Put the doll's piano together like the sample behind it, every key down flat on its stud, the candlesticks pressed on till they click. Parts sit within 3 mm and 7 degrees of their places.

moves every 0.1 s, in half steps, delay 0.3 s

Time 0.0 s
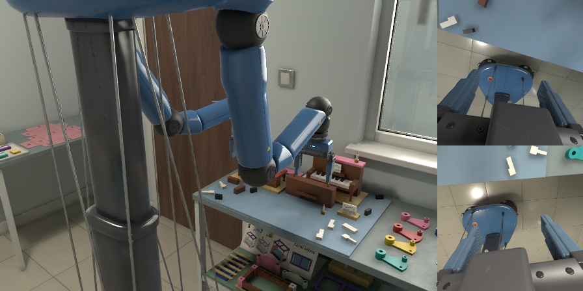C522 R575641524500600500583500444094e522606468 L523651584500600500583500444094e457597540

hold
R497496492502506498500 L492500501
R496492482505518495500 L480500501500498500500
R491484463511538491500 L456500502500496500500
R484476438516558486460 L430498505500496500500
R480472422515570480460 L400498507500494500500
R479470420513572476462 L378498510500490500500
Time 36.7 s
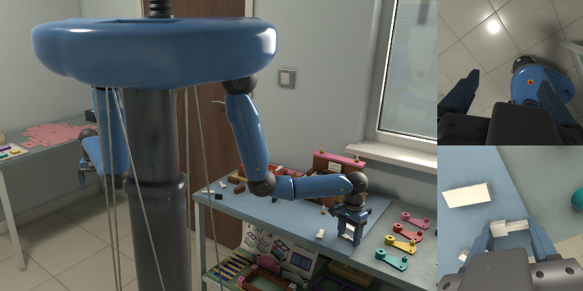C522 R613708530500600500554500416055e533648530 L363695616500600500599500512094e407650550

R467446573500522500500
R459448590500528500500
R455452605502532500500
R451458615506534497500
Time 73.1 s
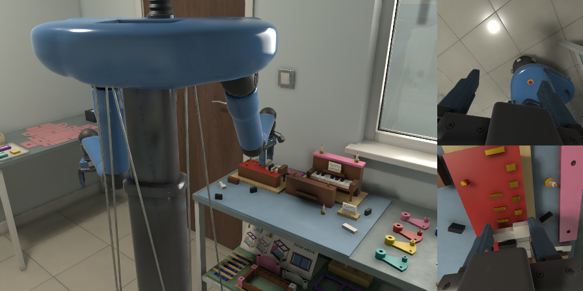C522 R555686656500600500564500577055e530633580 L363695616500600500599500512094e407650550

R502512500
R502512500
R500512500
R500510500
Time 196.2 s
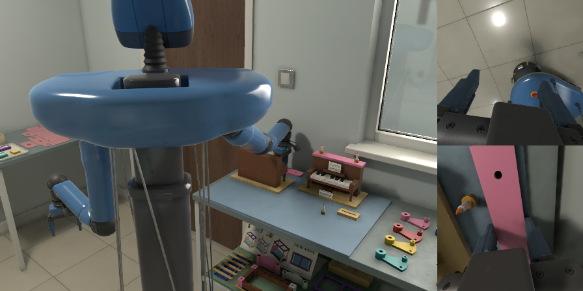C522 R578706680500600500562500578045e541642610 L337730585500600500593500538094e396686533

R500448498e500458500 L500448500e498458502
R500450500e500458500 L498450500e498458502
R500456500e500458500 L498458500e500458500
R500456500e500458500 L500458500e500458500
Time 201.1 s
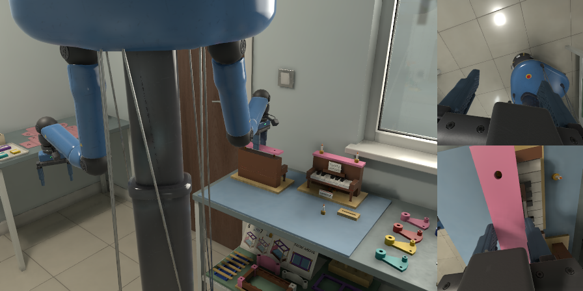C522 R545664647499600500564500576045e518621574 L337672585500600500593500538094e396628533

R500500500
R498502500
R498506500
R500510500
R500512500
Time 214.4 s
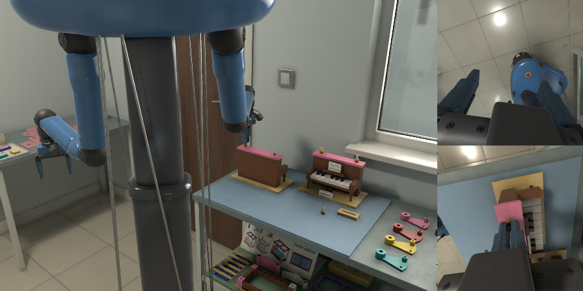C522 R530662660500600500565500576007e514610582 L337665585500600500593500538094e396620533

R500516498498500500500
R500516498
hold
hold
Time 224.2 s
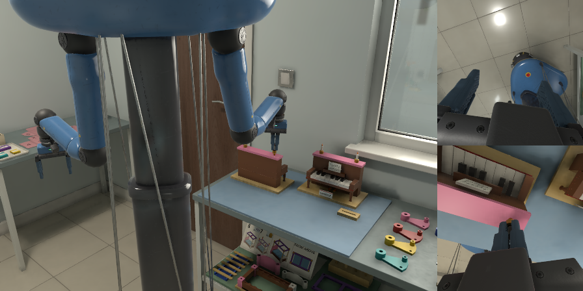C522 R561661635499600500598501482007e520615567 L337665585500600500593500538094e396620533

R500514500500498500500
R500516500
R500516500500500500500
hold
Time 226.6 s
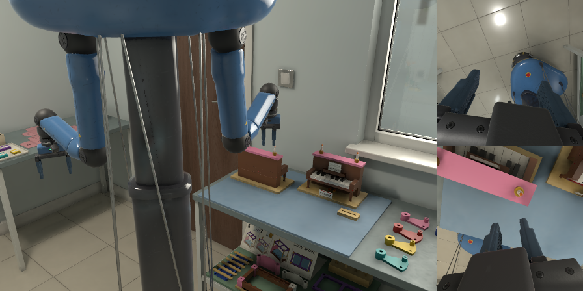C522 R548653620503600506598498483040e510620550 L337665585500600500593500538094e396620533

R485514482
hold
R500500500498500500500
hold
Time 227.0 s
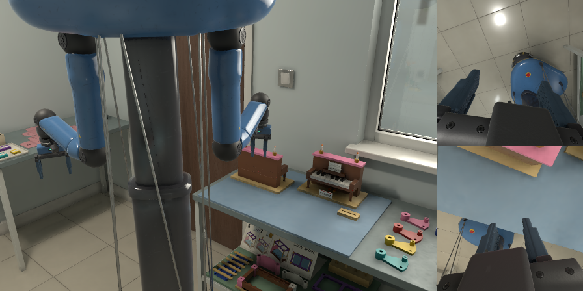C522 R540659610500600501598500483040e505620540 L337665585500600500593500538094e396620533

hold
hold
hold
hold
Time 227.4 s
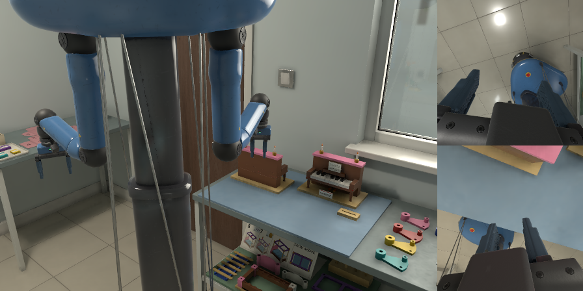C522 R540659610500600500598500483040e505620541 L337665585500600500593500538094e396620533

hold
hold
hold
hold
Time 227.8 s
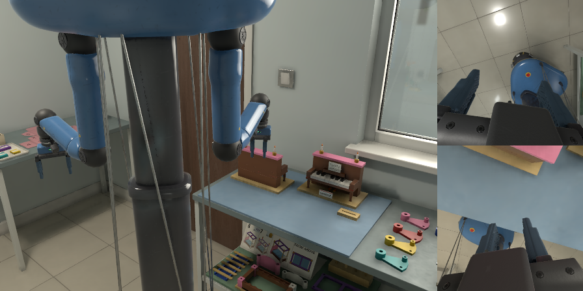C522 R540659610500600500598500483040e505620541 L337665585500600500593500538094e396620533

hold
hold
hold
hold
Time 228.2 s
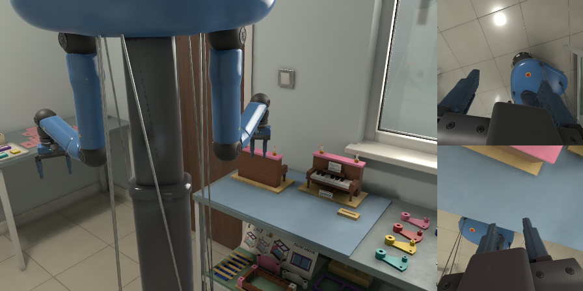C522 R540659610500600500598500483040e505620541 L337665585500600500593500538094e396620533

done
